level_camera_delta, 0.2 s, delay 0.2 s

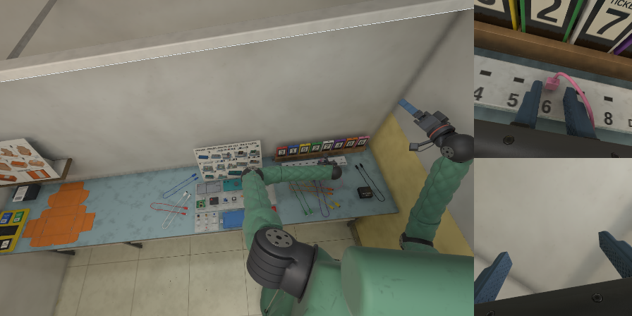R 561 685 578, -27 14 95, -74 -66 -12, 110. L 414 1352 736, -4 70 71, 100 -2 7, 28. Base. Camera 1422, -10 85 51, 99 11 0

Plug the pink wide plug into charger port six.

R500500499 L520474463492533534503 B500500500
